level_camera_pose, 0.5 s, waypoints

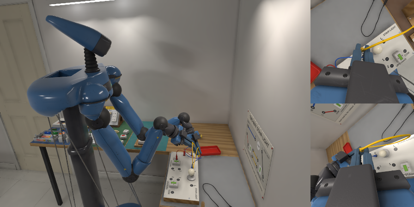R 162 601 910, 72 68 17, -29 51 -81, 10. L 219 717 987, 32 82 -48, -83 -1 -56, 10. Base. Camera 888, -2 36 93, 100 6 0
R540650478572568517471551419010 L555679497532582452417499444010 B500500500

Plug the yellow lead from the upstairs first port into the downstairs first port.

R526675479560580501475520405000 L547683502529583453415500447000
